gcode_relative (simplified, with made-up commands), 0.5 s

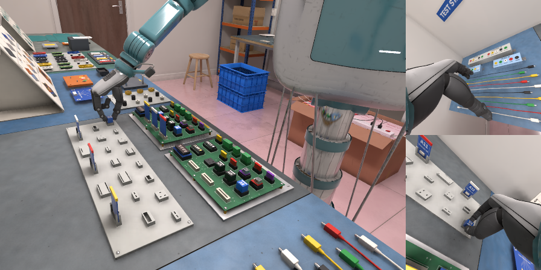R 250 -611 25, 2 -1 -100, 81 -59 3, 3, tips 15 33 124, 16 58 125, 6 44 71. L 491 113 307, 0 0 -100, -100 0 0, 96, tips 15 12 123, 21 -106 124, 4 -106 125. Base. Camera 801 -83 356, -82 -33 -47, -40 91 5

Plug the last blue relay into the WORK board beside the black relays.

T1 G91 G1 X0.1 Y0.7 Z10.6 A0.0 B0.0 C0.0 S0.0
T1 M100 (middle) 0.1 0.2 -3.9
